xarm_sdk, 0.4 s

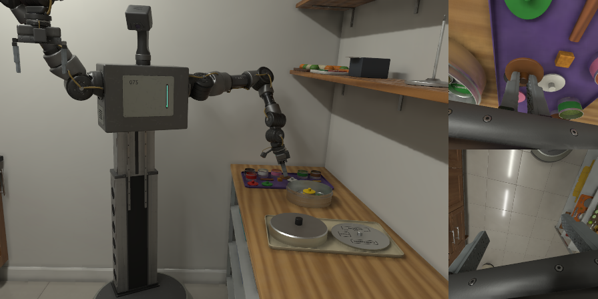R 377 -400 567, 0 0 -100, 0 100 0, 110. L 196 699 67, 18 29 -94, -86 51 0, 13. Base. Camera 1596 -449 624, -85 47 -24, 48 88 5
right.set_servo_cartesian([377.3, -399.6, 566.9, -180.0, 0.0, 180.0])
right.set_gripper_position(850)
left.set_servo_cartesian([196.5, 698.9, 66.8, -179.8, 19.9, -120.6])
left.set_gripper_position(97)
base.move(0.0, 0.0, 0.0)

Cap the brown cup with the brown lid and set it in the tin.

right.set_servo_cartesian([377.1, -399.3, 566.9, -180.0, 0.0, 180.0])
left.set_servo_cartesian([183.2, 792.6, 96.0, -180.3, 19.8, -114.9])
left.set_gripper_position(2)
